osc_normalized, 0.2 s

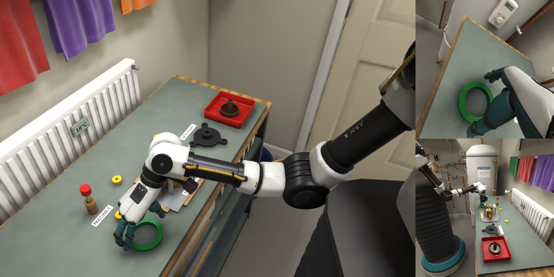R 511 -188 52, 0 0 -100, 65 76 0, 96, tips 15 -12 123, 24 106 124, 7 106 125, -10 40 66, -21 39 60. Base. Camera 336 234 756, 3 -74 -67, -100 -6 2

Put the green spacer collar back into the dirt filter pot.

[0.002, -0.001, -0.060, 0.000, 0.000, 0.000, -1.00, 0.000, 0.000, 0.000, 0.000, 0.000, 0.000, 0.000, 0.000, 0.000, 0.000, 0.000, 0.000, 0.000, 0.000, 0.000, 0.000, 0.000, 0.000]
